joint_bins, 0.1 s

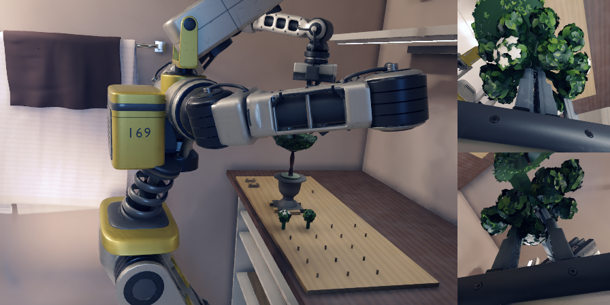R joints 108 47 -102 116 -38 15 155, 427 30 1130, 20 94 -27, -92 27 29, 35. L joints 140 17 -124 88 -41 82 100, 427 75 1122, 0 0 -100, 73 -68 0, 4. Torso joints 387. Base. Camera -163 -886 1255, 33 91 -25, 94 -33 6

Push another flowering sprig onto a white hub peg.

128 129 128 128 128 128 128 82 128 128 128 128 128 128 128 0 128 128 128 128
